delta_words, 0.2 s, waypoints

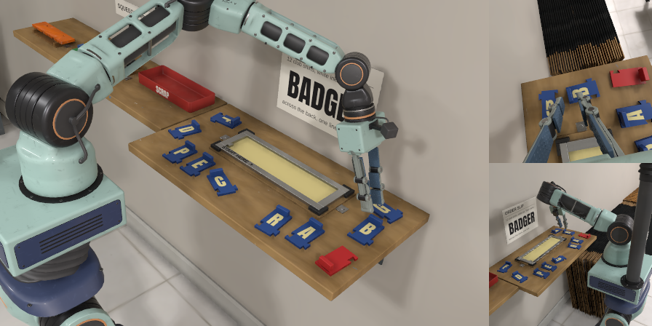R 313 688 898, 26 93 -27, -69 -1 -72, 30. Base. Camera 752, 3 56 83, 100 -6 0

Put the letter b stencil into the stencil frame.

R right 2 down 6 near 1 tipaway 0 B500500500
